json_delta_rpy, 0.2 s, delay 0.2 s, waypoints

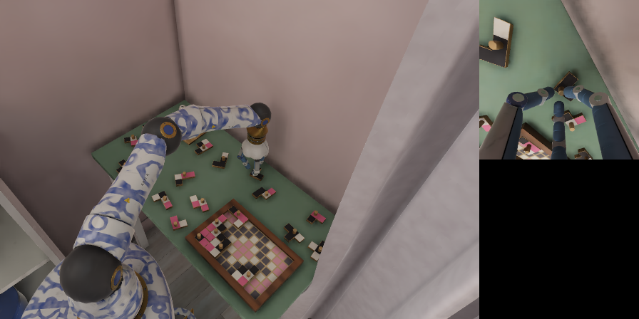R 541 -379 804, 0 1 -100, -42 -91 -1, 19, tips 0 -17 147, 15 8 147, -15 9 147. Base. Camera -230 -248 1784, 64 -7 -77, -7 -100 3

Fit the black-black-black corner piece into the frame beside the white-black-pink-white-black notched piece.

{"arm": {"position": {"x": -0.9, "y": -4.0, "z": -9.6}, "thumb": {"thumb_x": 0.0, "thumb_y": -0.1, "thumb_z": 0.0}, "index": {"index_x": 0.0, "index_y": 0.5, "index_z": 0.1}, "middle": {"middle_x": 0.3, "middle_y": -0.1, "middle_z": -0.1}}, "base": {"forward": 0.1, "left": 0.0, "turn_left": 0.0}}
